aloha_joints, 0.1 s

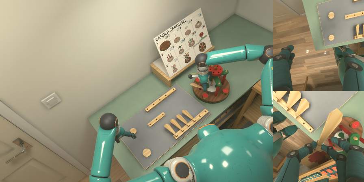R joints 125 57 -104 101 121 -84 85, 420 -156 205, -14 -11 -98, 90 -43 -8, 22, tips 0 -12 145, 12 41 146, -12 12 148. L joints 116 117 -76 121 -61 108 -58, 270 418 314, 1 1 -100, 0 -100 -1, 126, tips 0 75 145, 12 -74 147, -12 -74 147. Torso joints 476. Base. Camera -156 355 1286, 57 -10 -82, -37 -92 -14
[2.018, 2.050, -1.328, 2.106, -1.063, 1.892, -1.007, 1.00, 0.000, 0.075, 0.145, 0.012, -0.074, 0.147, -0.012, -0.074, 0.147, 2.173, 1.002, -1.808, 1.764, 2.114, -1.468, 1.482, 0.17, 0.000, -0.012, 0.145, 0.012, 0.041, 0.146, -0.012, 0.012, 0.148, 0.476, 0.000, 0.000, 0.000]

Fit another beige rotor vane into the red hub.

[2.016, 2.050, -1.330, 2.106, -1.064, 1.891, -1.008, 1.00, 0.000, 0.075, 0.145, 0.012, -0.074, 0.147, -0.012, -0.074, 0.147, 2.175, 1.028, -1.805, 1.643, 2.079, -1.547, 1.170, 0.15, 0.000, -0.011, 0.144, 0.012, 0.041, 0.146, -0.012, 0.010, 0.146, 0.477, 0.000, 0.000, 0.000]
